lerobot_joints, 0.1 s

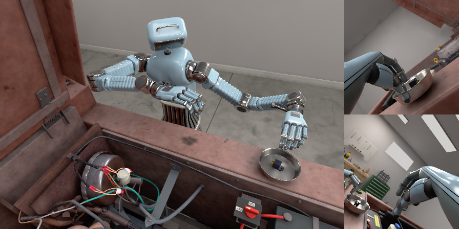R joints 107 37 -65 107 -134 20 -126, 461 291 1108, 13 60 -79, 17 77 61, 35, tips 16 64 127, 25 115 127, 7 115 127, -11 116 123, -27 119 106. L joints -3 47 80 86 99 -76 -49, 366 644 950, 57 -2 -82, -82 3 -58, 30, tips 16 -66 127, 25 -112 127, 6 -112 127, -11 -113 122, -28 -116 106. Torso joints 242. Camera 1009 497 1633, -64 -36 -68, -42 90 -8
{"right_j1.pos": 106.8, "right_j2.pos": 37.1, "right_j3.pos": -64.6, "right_j4.pos": 106.8, "right_j5.pos": -133.8, "right_j6.pos": 19.9, "right_j7.pos": -125.6, "right_grip.pos": 32, "right_thumb_x.pos": 16.3, "right_thumb_y.pos": 63.5, "right_thumb_z.pos": 126.8, "right_index_x.pos": 24.5, "right_index_y.pos": 114.8, "right_index_z.pos": 127.0, "right_middle_x.pos": 6.6, "right_middle_y.pos": 115.1, "right_middle_z.pos": 127.1, "right_ring_x.pos": -11.0, "right_ring_y.pos": 115.9, "right_ring_z.pos": 122.6, "right_little_x.pos": -27.4, "right_little_y.pos": 119.0, "right_little_z.pos": 106.3, "left_j1.pos": -2.7, "left_j2.pos": 46.9, "left_j3.pos": 79.6, "left_j4.pos": 86.3, "left_j5.pos": 99.3, "left_j6.pos": -75.7, "left_j7.pos": -48.9, "left_grip.pos": 28, "left_thumb_x.pos": 16.5, "left_thumb_y.pos": -65.5, "left_thumb_z.pos": 126.7, "left_index_x.pos": 24.8, "left_index_y.pos": -111.8, "left_index_z.pos": 127.2, "left_middle_x.pos": 6.3, "left_middle_y.pos": -112.1, "left_middle_z.pos": 127.2, "left_ring_x.pos": -11.4, "left_ring_y.pos": -112.9, "left_ring_z.pos": 122.2, "left_little_x.pos": -27.7, "left_little_y.pos": -115.8, "left_little_z.pos": 106.5, "t1.pos": 242.5}

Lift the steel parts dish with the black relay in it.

{"right_j1.pos": 106.8, "right_j2.pos": 37.1, "right_j3.pos": -64.6, "right_j4.pos": 106.8, "right_j5.pos": -133.8, "right_j6.pos": 19.9, "right_j7.pos": -125.6, "right_grip.pos": 32, "right_thumb_x.pos": 16.4, "right_thumb_y.pos": 63.2, "right_thumb_z.pos": 126.7, "right_index_x.pos": 24.5, "right_index_y.pos": 115.1, "right_index_z.pos": 126.9, "right_middle_x.pos": 6.6, "right_middle_y.pos": 115.3, "right_middle_z.pos": 127.0, "right_ring_x.pos": -11.1, "right_ring_y.pos": 115.6, "right_ring_z.pos": 122.6, "right_little_x.pos": -27.3, "right_little_y.pos": 118.8, "right_little_z.pos": 106.3, "left_j1.pos": -1.8, "left_j2.pos": 45.6, "left_j3.pos": 78.3, "left_j4.pos": 85.9, "left_j5.pos": 98.7, "left_j6.pos": -75.0, "left_j7.pos": -50.6, "left_grip.pos": 28, "left_thumb_x.pos": 16.3, "left_thumb_y.pos": -65.6, "left_thumb_z.pos": 126.7, "left_index_x.pos": 24.8, "left_index_y.pos": -111.5, "left_index_z.pos": 127.5, "left_middle_x.pos": 7.1, "left_middle_y.pos": -112.5, "left_middle_z.pos": 127.6, "left_ring_x.pos": -11.5, "left_ring_y.pos": -112.7, "left_ring_z.pos": 122.1, "left_little_x.pos": -27.7, "left_little_y.pos": -115.6, "left_little_z.pos": 106.5, "t1.pos": 242.5}
